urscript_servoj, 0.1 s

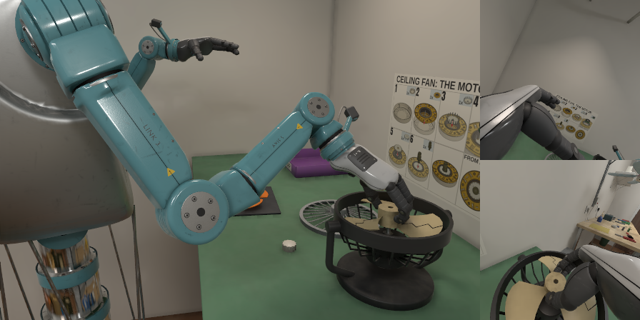R joints 22 20 -2 103 -20 -98 98, 508 -440 152, 47 -5 -88, -11 -99 0, 35, tips 14 21 124, 24 71 125, 7 71 125. L joints 29 30 -8 130 62 -57 66, 460 97 431, 10 -96 -26, -98 -5 -19, 96, tips 15 12 123, 21 -106 124, 4 -106 125. Torso joints 387. Base. Camera -30 -788 431, 51 81 -30, 84 -54 -2
servoj([0.3822, 0.3521, -0.0334, 1.7909, -0.3521, -1.7154, 1.7173]) # right
rq_move(161) # right
set_thumb([0.014, 0.021, 0.124]) # right
set_index([0.024, 0.071, 0.125]) # right
set_middle([0.007, 0.071, 0.125]) # right
servoj([0.5138, 0.5175, -0.1317, 2.2623, 1.0858, -0.9995, 1.1568]) # left
rq_move(0) # left
set_thumb([0.015, 0.012, 0.123]) # left
set_index([0.021, -0.106, 0.124]) # left
set_middle([0.004, -0.106, 0.125]) # left
set_torso([0.387])
set_base([0.000, 0.000, 0.0000])

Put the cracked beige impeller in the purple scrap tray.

servoj([0.4324, 0.3771, -0.0382, 1.8425, -0.3306, -1.8031, 1.6789]) # right
rq_move(201) # right
set_thumb([0.015, 0.024, 0.123]) # right
set_index([0.023, 0.068, 0.125]) # right
set_middle([0.007, 0.068, 0.124]) # right
set_base([0.000, 0.000, 0.0001])
